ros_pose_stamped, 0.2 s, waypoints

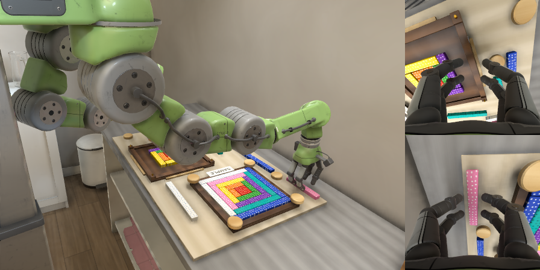R 706 -215 44, 11 -1 -99, -99 11 -11, 33, tips 18 -25 146, 18 24 146, -18 24 146, -18 -25 146. L 432 339 78, 0 0 -100, 44 90 0, 34, tips 18 25 147, 18 -25 147, -18 -24 146, -18 25 147. Base. Camera -104 -652 594, 57 70 -42, 79 -61 5
right_pose: {position: {x: 0.7058, y: -0.2149, z: 0.0443}, orientation: {x: -0.666, y: 0.743, z: -0.042, w: 0.039}}
right_gripper: {position: 0.0332}
right_thumb: {thumb_x: 0.0184, thumb_y: -0.0249, thumb_z: 0.1461}
right_index: {index_x: 0.0184, index_y: 0.0243, index_z: 0.1461}
right_middle: {middle_x: -0.0184, middle_y: 0.0244, middle_z: 0.1461}
right_ring: {ring_x: -0.0184, ring_y: -0.0250, ring_z: 0.1462}
left_pose: {position: {x: 0.4316, y: 0.3387, z: 0.0779}, orientation: {x: 0.225, y: 0.974, z: 0.000, w: 0.000}}
left_gripper: {position: 0.0337}
left_thumb: {thumb_x: 0.0184, thumb_y: 0.0249, thumb_z: 0.1468}
left_index: {index_x: 0.0184, index_y: -0.0248, index_z: 0.1466}
left_middle: {middle_x: -0.0184, middle_y: -0.0244, middle_z: 0.1465}
left_ring: {ring_x: -0.0184, ring_y: 0.0249, ring_z: 0.1466}
base: {forward: 0.0000, left: 0.0000, turn_left: 0.000}

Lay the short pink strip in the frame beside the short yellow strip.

right_pose: {position: {x: 0.7068, y: -0.2141, z: 0.0404}, orientation: {x: -0.666, y: 0.743, z: -0.045, w: 0.041}}
right_gripper: {position: 0.0334}
right_thumb: {thumb_x: 0.0184, thumb_y: -0.0250, thumb_z: 0.1460}
right_index: {index_x: 0.0184, index_y: 0.0242, index_z: 0.1461}
right_middle: {middle_x: -0.0184, middle_y: 0.0238, middle_z: 0.1461}
left_pose: {position: {x: 0.4314, y: 0.3389, z: 0.0778}, orientation: {x: 0.225, y: 0.974, z: 0.000, w: 0.000}}
left_gripper: {position: 0.0336}
left_index: {index_x: 0.0184, index_y: -0.0253, index_z: 0.1467}
left_middle: {middle_x: -0.0184, middle_y: -0.0247, middle_z: 0.1466}
left_ring: {ring_x: -0.0184, ring_y: 0.0254, ring_z: 0.1465}
base: {forward: 0.0000, left: 0.0001, turn_left: 0.000}
